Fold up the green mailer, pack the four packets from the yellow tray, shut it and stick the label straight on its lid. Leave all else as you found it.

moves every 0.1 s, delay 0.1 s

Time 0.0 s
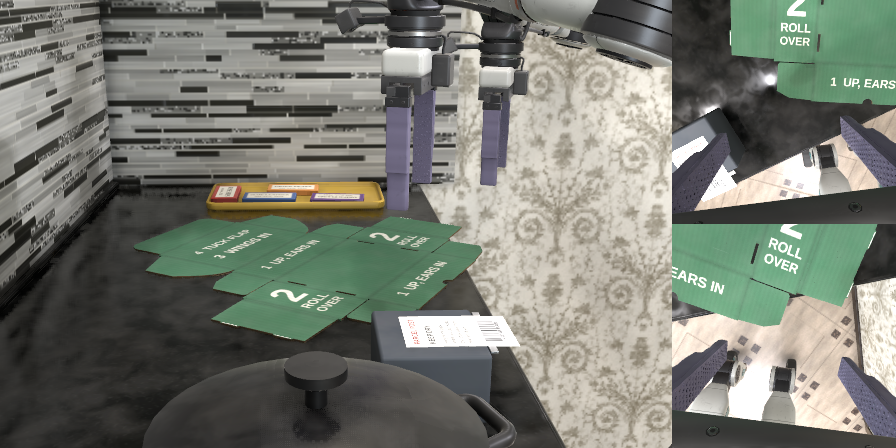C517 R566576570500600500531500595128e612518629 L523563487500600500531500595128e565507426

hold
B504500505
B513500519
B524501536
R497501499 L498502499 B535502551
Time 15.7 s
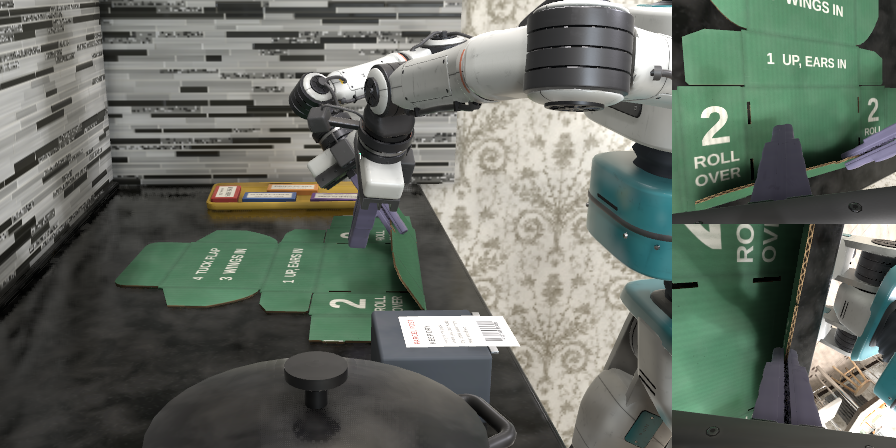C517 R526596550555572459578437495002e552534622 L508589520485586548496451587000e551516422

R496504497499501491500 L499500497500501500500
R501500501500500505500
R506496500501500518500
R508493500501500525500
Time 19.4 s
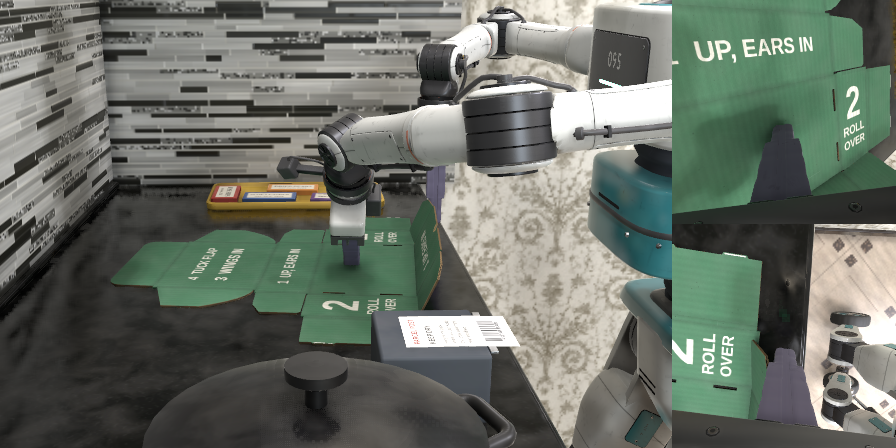C517 R542599584500600500600500491000e581525649 L507605547505581559507441580000e542535444

R461487484498500501500e475492484
R463488471495500501500e472492480
R472492465494500501500
R482497465494500501500
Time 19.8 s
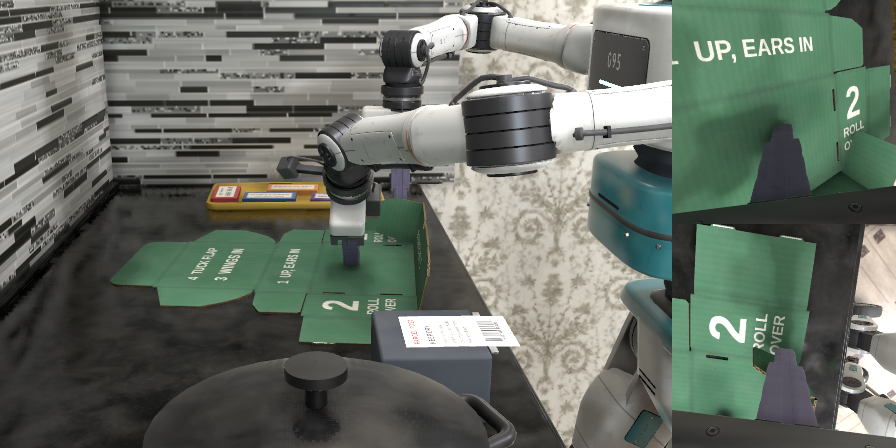C517 R527593576500600495600500491000e571521642 L507605547505581559507441580000e542535444

R492502466495500501500
R500506466495500501500
R508509470495500501500
R514510476495500500500
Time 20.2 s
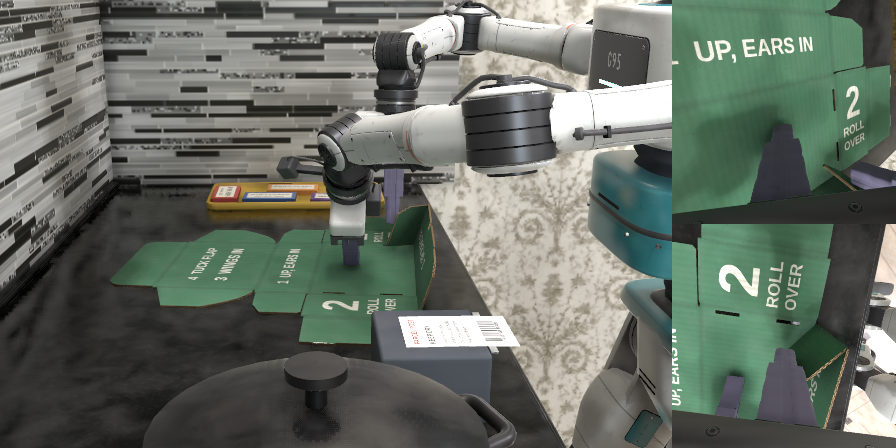C517 R525595560499599488600500491000e562521635 L507605547505581559507441580000e542535444

R516510483496500500500
R515509489497500500500
R509506495
hold
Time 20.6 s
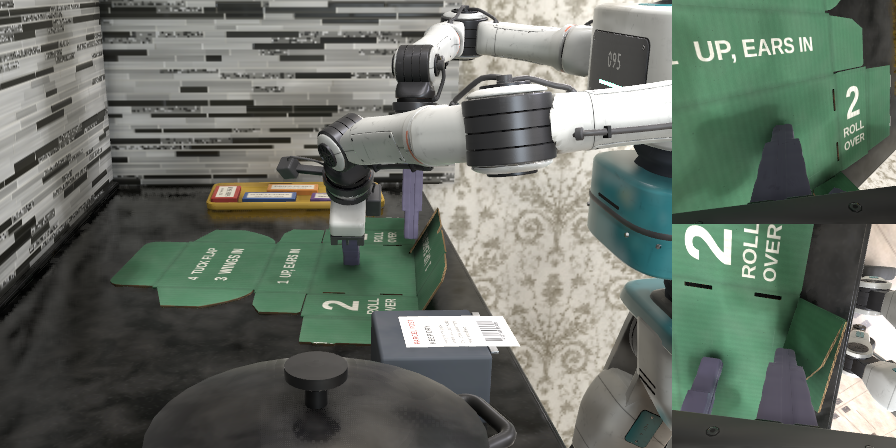C517 R531598554498599484600500492000e561524634 L507605547505581559507441580000e542535444

R497499502
R493495504500499500500
R487482504501489501500
R482469504502478502500e497484495 L500509502
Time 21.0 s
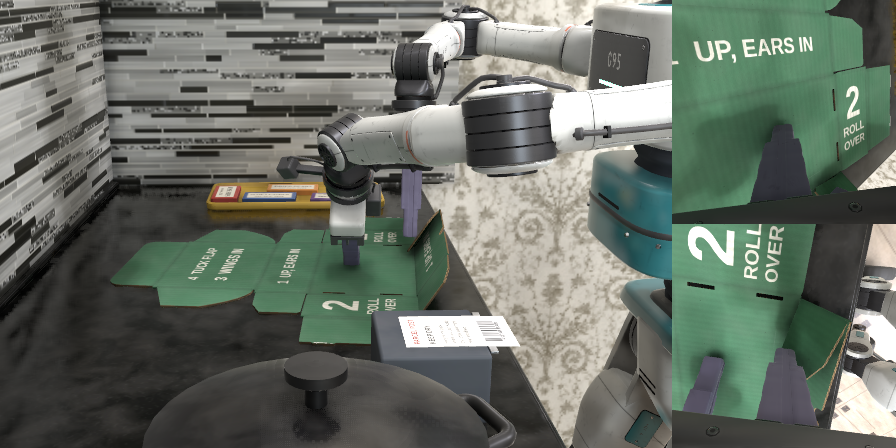C517 R530596554498599484600501494000e561524634 L507605547505581559507441580000e542535444

R474464512502469503500e498484495 L500500502
R467466525502463504540e501490499 L500491499498501500500
R463477538502460504540e504497504 L499488481494501501500
R462491546503459505540e504502505 L497490460489500501540
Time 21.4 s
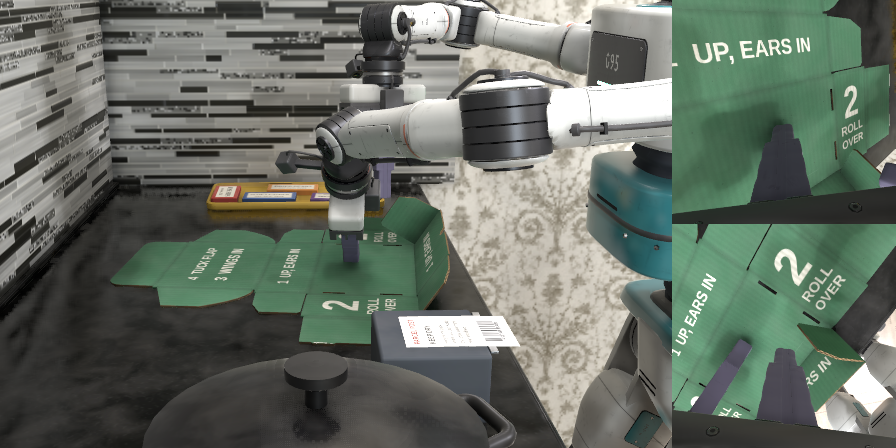C517 R520583560500599486594505535000e561518633 L507603547505581558507442581000e541534445

R460510545503459505540e499509501 L494494447485500501540
R458526541503459505540e494513496 L490496443483500501540
R460536534503460505526e492515493 L480496445483500501540
R464539526503463505500e490516490 L470496450483500501522
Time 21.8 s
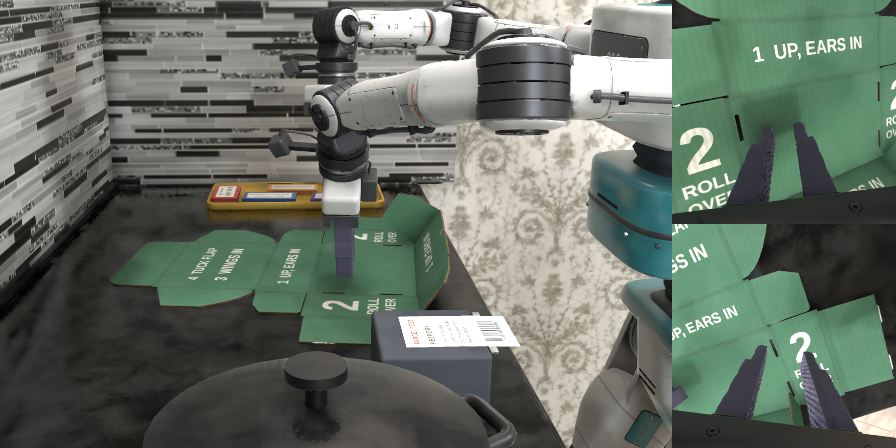C517 R500587581502599490550508586045e561521633 L503600523503593537508463592034e543524438

R472537516503470505500 L462498457483500501500
R481532508502477504500 L459500463483500501500
R491519503502487503500 L467506472486500501500
R497507501 L477511481490500501500
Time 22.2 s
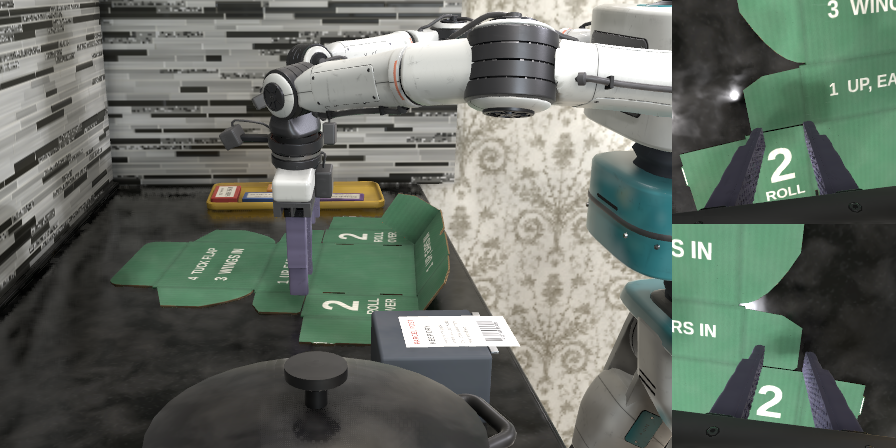C517 R490601587500600492511508599045e556528629 L487599505501599514508486599045e542521445

R500501500500499501500 L488509490494501501500
L496504497
L499501500
hold
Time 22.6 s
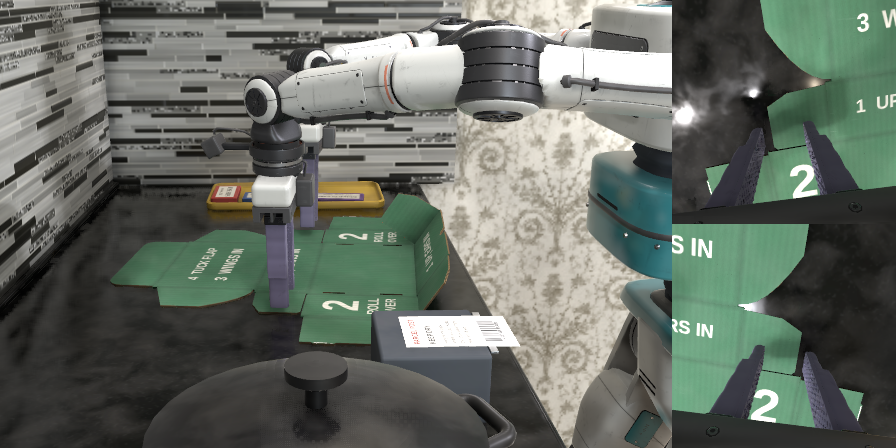C517 R490602587499600493509507599045e556528628 L483602502501600507509493599045e541523452

R499501499 L499501500
R498507499 L499506503
R498512499501500500500 L498512505
R498511499 L498512505499499500500
R499507497 L499508503
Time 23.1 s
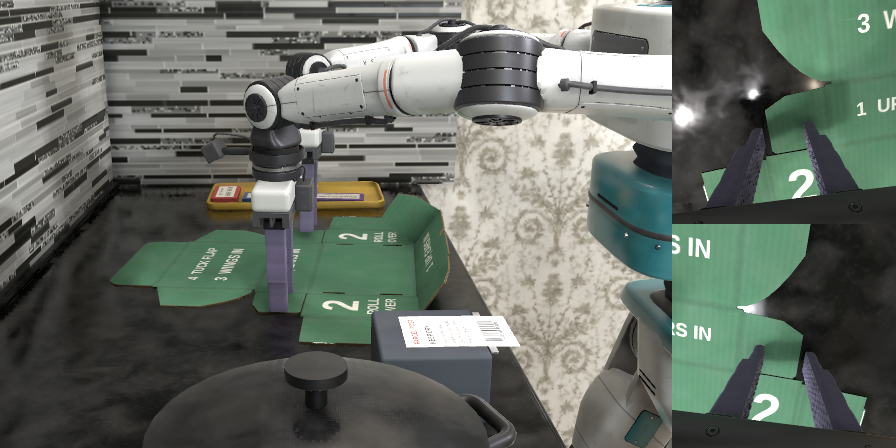C517 R489604587499600493509507599045e556530628 L482604503501600507509493599045e540524453

R500504496 L500503504
R499502495 L500502505
R499501495 L500502506
R499500495501500500500 L501501506500501500500
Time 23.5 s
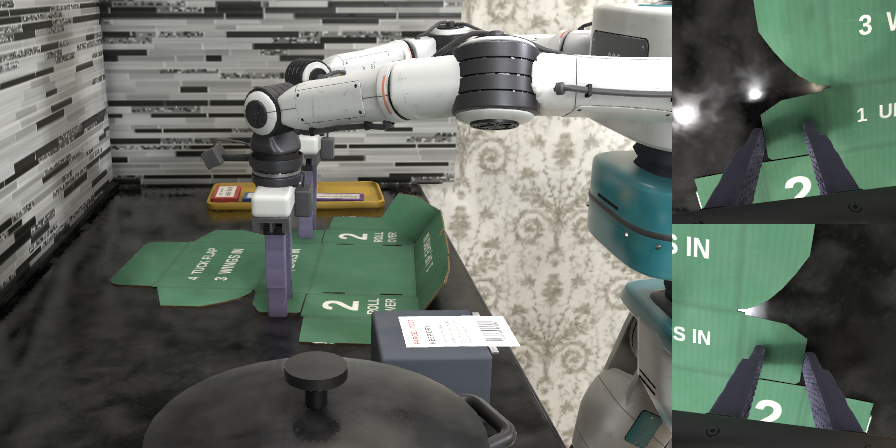C517 R489606586499600494509506599045e555530627 L482606504500600505508495600046e540525456

R499497494508500499500 L501498506493501500500
R499493494513500499500 L501494507487501501500
R499488492 L501489509
R499483489498500500500 L501484511502500500500
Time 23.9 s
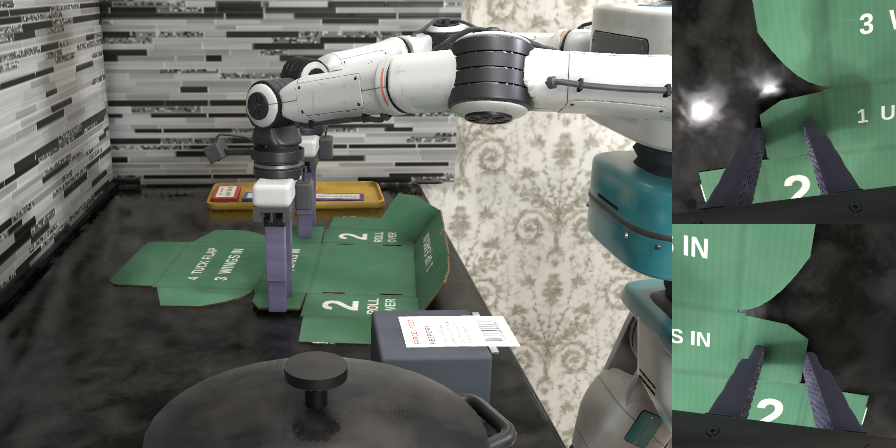C517 R489605586501600506509494599046e551528622 L482605504500600494508506599046e540524463

R499478485491499501500 L502479515510500499500
R498478480486499501500 L503478520514501499500
R498481473482499501500 L504481528518501498500
R497487466480500502500 L504487535520500498500
